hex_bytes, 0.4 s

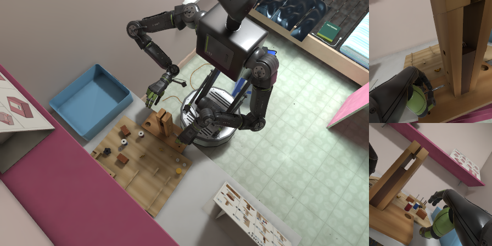R -169 1164 560, -44 64 -63, -37 -77 -53, 66, tips 15 6 125, 24 87 126, 6 88 126, -10 40 66, -21 39 60. L -22 1208 380, -37 92 11, 54 12 83, 0, tips 17 -37 106, 19 -52 108, 7 -44 67, -10 -42 60, -21 -41 54. Base. Camera 1261, 1 93 36, 100 -1 0

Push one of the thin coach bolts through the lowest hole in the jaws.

8008008008008008004EF80080080080080080080080080080080080080080080082F7F283781E7587C2FFF800800800800800800800800800800800800800800800800800800
